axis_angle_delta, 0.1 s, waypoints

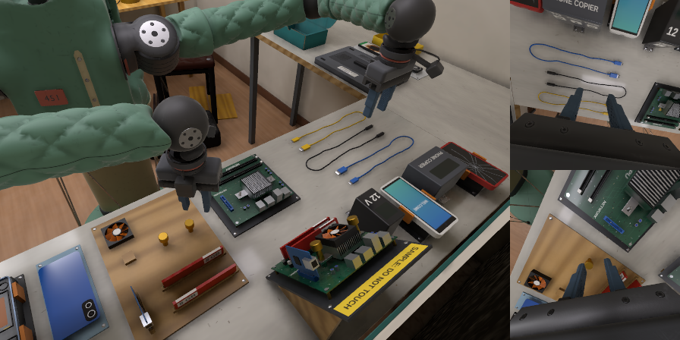R 573 219 78, 0 1 -100, 48 88 1, 34. L 520 689 170, 0 0 -100, 22 -98 0, 44. Camera 975 164 583, -64 29 -71, 39 92 3

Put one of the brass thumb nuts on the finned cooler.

right position: 0.5 -2.4 -1.7; rotation: -0.10 0.03 0.99 8.6
left position: -0.1 0.0 0.0; rotation: -0.55 -0.74 0.39 0.2
